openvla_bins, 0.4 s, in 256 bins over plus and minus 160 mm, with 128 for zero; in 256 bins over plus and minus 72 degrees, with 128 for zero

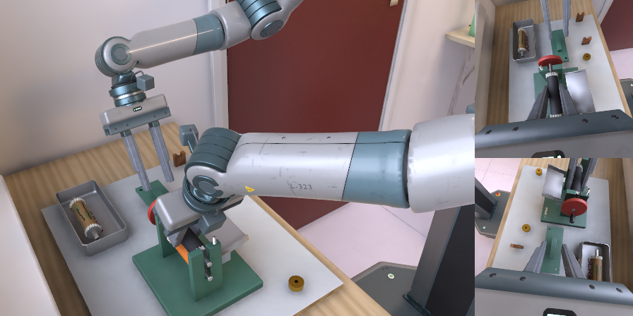R -165 46 931, 28 94 18, -82 33 -46, 40. L -91 131 779, -27 49 83, 83 -33 46, 27. Base. Camera 1428, -1 -82 -58

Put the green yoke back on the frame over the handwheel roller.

128 128 128 128 128 128 80 128 129 128 128 128 128 0 128 128 128
